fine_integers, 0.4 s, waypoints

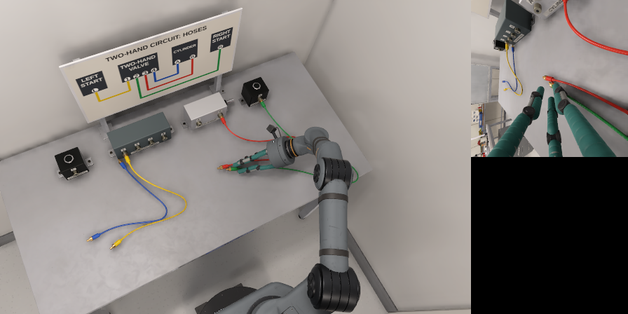R 559 -195 44, 28 72 -64, 68 -62 -39, 24. Camera 175 185 1326, 30 -27 -91, -46 -88 11
55865,-19545,4447,-22465,-7727,-7275,2390

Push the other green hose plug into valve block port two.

56399,-17903,3218,-22480,-7816,-7145,2390
